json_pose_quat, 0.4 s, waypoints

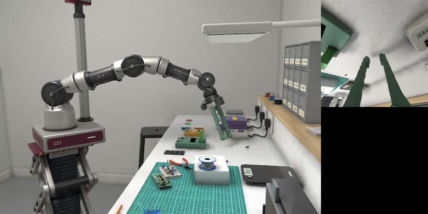R 606 569 45, 43 7 -90, -17 98 -1, 31. Camera 1482 -358 390, -82 55 -17, 56 83 -2
{"arm": {"position": [0.606, 0.569, 0.045], "rotation": [0.222, -0.085, 0.971, 0.016], "gripper": 0.031}}

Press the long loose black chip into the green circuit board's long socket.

{"arm": {"position": [0.688, 0.610, 0.036], "rotation": [0.390, -0.164, 0.904, 0.064]}}
